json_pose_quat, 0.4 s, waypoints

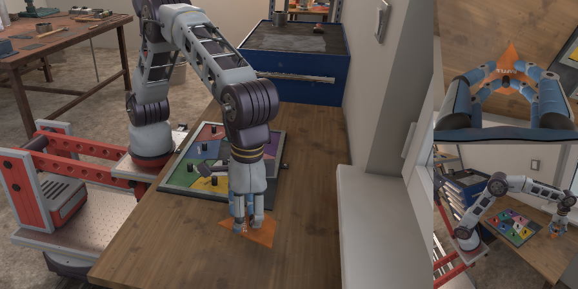R 752 -468 871, 0 0 -100, -35 94 0, 29, tips 18 -23 147, 18 22 146, -18 14 144, -18 -14 145. Base. Camera 838 -994 1352, -23 83 -50, 97 26 0
{"arm": {"position": [0.752, -0.468, 0.871], "rotation": [0.002, -0.178, 0.984, -0.001], "gripper": 0.029, "thumb": [0.018, -0.023, 0.147], "index": [0.018, 0.022, 0.146], "middle": [-0.018, 0.014, 0.144], "ring": [-0.018, -0.014, 0.145]}, "base": [0.000, 0.000, 0.000]}

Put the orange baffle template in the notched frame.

{"arm": {"position": [0.706, -0.333, 0.873], "rotation": [0.002, 0.020, 1.000, 0.004], "index": [0.018, 0.023, 0.146], "middle": [-0.018, 0.008, 0.142], "ring": [-0.018, -0.007, 0.142]}}
